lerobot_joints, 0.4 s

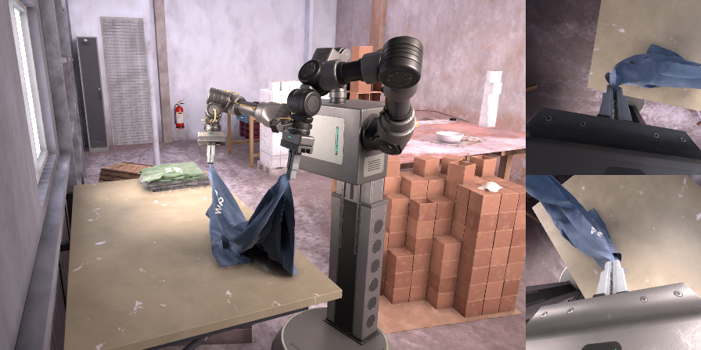R joints 132 81 -114 139 -62 11 -76, 408 -335 1077, 37 44 -82, 76 -65 0, 2. L joints 136 31 -111 122 -69 24 -15, 464 196 1145, 17 -4 -98, -27 -96 -1, 4. Torso joints 736. Base. Camera 1244 1033 1467, -60 -75 -27, -78 63 0
{"right_j1.pos": 132.2, "right_j2.pos": 81.5, "right_j3.pos": -114.0, "right_j4.pos": 139.1, "right_j5.pos": -61.6, "right_j6.pos": 10.9, "right_j7.pos": -75.6, "right_grip.pos": 2, "left_j1.pos": 135.5, "left_j2.pos": 30.7, "left_j3.pos": -111.5, "left_j4.pos": 122.1, "left_j5.pos": -69.1, "left_j6.pos": 24.4, "left_j7.pos": -14.6, "left_grip.pos": 4, "t1.pos": 736.3, "forward.pos": 0.0, "left.pos": 0.0, "turn_left.pos": 0.0}

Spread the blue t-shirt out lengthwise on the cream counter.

{"right_j1.pos": 132.9, "right_j2.pos": 82.2, "right_j3.pos": -113.3, "right_j4.pos": 138.1, "right_j5.pos": -63.4, "right_j6.pos": 12.1, "right_j7.pos": -76.1, "right_grip.pos": 0, "left_j1.pos": 136.3, "left_j2.pos": 31.0, "left_j3.pos": -111.5, "left_j4.pos": 120.6, "left_j5.pos": -69.9, "left_j6.pos": 25.7, "left_j7.pos": -17.0, "left_grip.pos": 1, "t1.pos": 736.3, "forward.pos": 0.0, "left.pos": 0.0, "turn_left.pos": 0.0}
